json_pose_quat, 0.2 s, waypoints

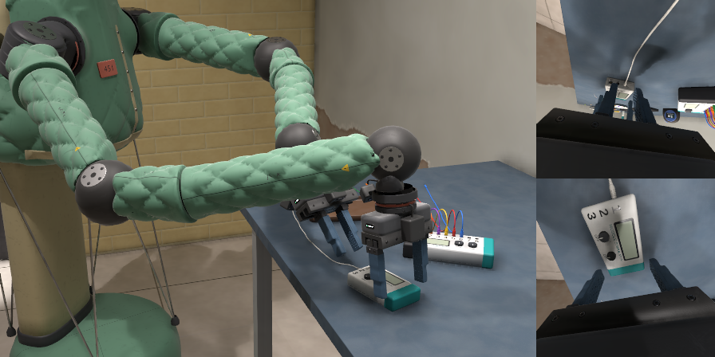R 981 -594 39, 14 -11 -99, 62 78 0, 80. L 878 -501 46, 54 -43 -72, 63 78 1, 29. Camera 1043 -1531 536, -27 90 -33, 96 29 -1
{"right": {"position": [0.981, -0.594, 0.039], "rotation": [0.082, 0.329, 0.940, -0.028], "gripper": 0.080}, "left": {"position": [0.878, -0.501, 0.046], "rotation": [0.353, 0.309, 0.875, -0.120], "gripper": 0.029}}

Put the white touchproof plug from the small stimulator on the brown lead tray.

{"right": {"position": [0.983, -0.596, 0.025]}, "left": {"position": [0.883, -0.504, 0.039], "rotation": [0.352, 0.308, 0.875, -0.122]}}
